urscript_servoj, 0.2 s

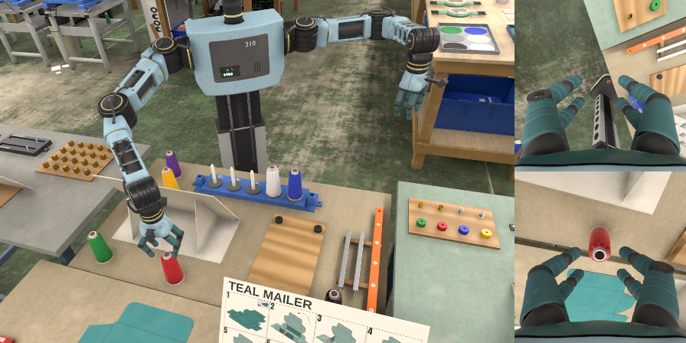R joints 71 44 -85 61 82 -76 -55, 569 -342 149, 0 0 -100, 30 95 0, 51, tips 19 -33 131, 19 34 131, -19 34 131, -19 -34 131. L joints 80 90 -70 102 -88 100 -39, 399 475 353, 0 0 -100, 62 -78 0, 48, tips 19 32 131, 19 -32 131, -19 -32 131, -19 32 131. Torso joints 829. Base. Camera 1283 -170 968, -76 13 -64, 22 97 -7
servoj([1.2406, 0.7594, -1.4909, 1.0581, 1.4329, -1.3202, -0.9581]) # right
rq_move(139) # right
set_thumb([0.019, -0.033, 0.131]) # right
set_index([0.019, 0.034, 0.131]) # right
set_middle([-0.019, 0.034, 0.131]) # right
set_ring([-0.019, -0.034, 0.131]) # right
servoj([1.3915, 1.5738, -1.2160, 1.7864, -1.5345, 1.7408, -0.6862]) # left
rq_move(145) # left
set_thumb([0.019, 0.032, 0.131]) # left
set_index([0.019, -0.032, 0.131]) # left
set_middle([-0.019, -0.032, 0.131]) # left
set_ring([-0.019, 0.032, 0.131]) # left
set_torso([0.829])
set_base([0.000, 0.000, 0.0000])

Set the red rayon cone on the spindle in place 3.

servoj([1.2294, 0.7542, -1.4924, 1.0471, 1.4311, -1.3071, -0.9631]) # right
set_index([0.019, 0.033, 0.131]) # right
set_middle([-0.019, 0.033, 0.131]) # right
set_ring([-0.019, -0.033, 0.131]) # right
set_thumb([0.018, 0.033, 0.131]) # left
